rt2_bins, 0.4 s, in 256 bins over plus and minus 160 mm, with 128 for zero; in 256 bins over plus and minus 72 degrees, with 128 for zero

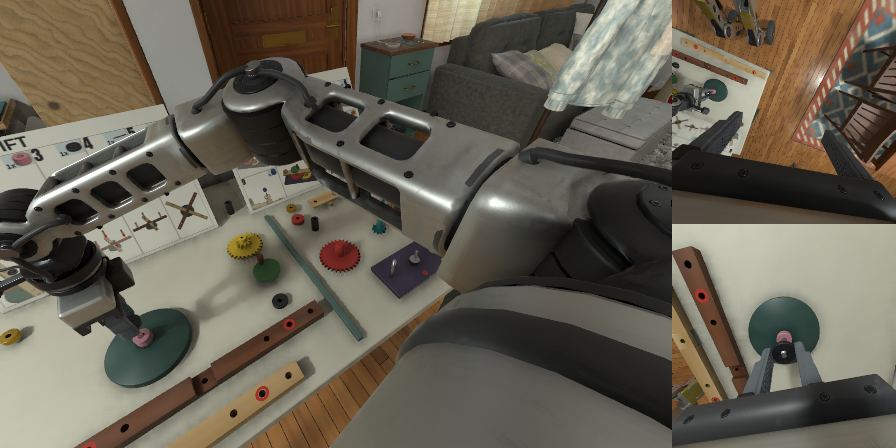R 479 24 89, 0 1 -100, 99 -13 0, 30. L 338 406 547, 0 0 -100, 0 100 0, 110. Base. Head -45 44. Camera 97 -58 502, 51 -51 -69, -71 -71 0

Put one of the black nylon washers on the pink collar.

0 128 128 120 128 128 128 255 128 128 128 128 128 128 0 128 128 128 128 128
